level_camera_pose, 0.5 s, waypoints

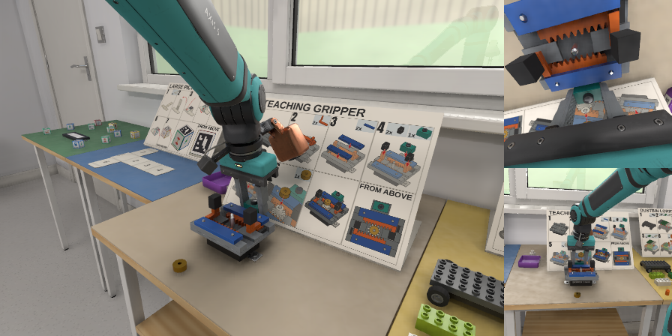R 2 286 546, 12 98 15, -77 0 63, 39. Camera 351, 0 35 94, 100 1 0
R500571386512598515423500563039

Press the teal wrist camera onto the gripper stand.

R500572386512598515423500564049
